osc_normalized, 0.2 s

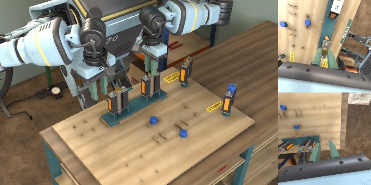R 438 -301 1058, 0 0 -100, 14 -99 0, 28. L 378 -44 996, 0 0 -100, -100 -4 0, 20. Base. Camera 1187 -723 1762, -61 47 -64, 61 79 0

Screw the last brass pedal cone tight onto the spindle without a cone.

[0.000, 0.000, 0.000, 0.000, 0.000, 0.000, 0.49, 0.000, 0.000, 0.000, 0.005, 0.006, 0.003, 0.46, 0.000, 0.000, 0.000]
